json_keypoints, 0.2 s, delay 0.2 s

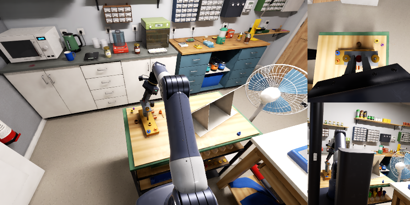R 656 26 190, -15 45 -88, 95 32 0, 19. Base. Camera 22 132 759, 71 -19 -68, -25 -97 0
{"arm": {"points": [674.4, -27.4, 295.5, 637.6, 20.0, 189.8, 674.5, 32.3, 189.6]}, "base": [0.0, 0.0, 0.000]}

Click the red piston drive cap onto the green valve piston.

{"arm": {"points": [674.7, -28.0, 282.9, 646.9, 22.4, 177.1, 665.8, 28.7, 177.0]}, "base": [0.2, -0.1, 0.000]}
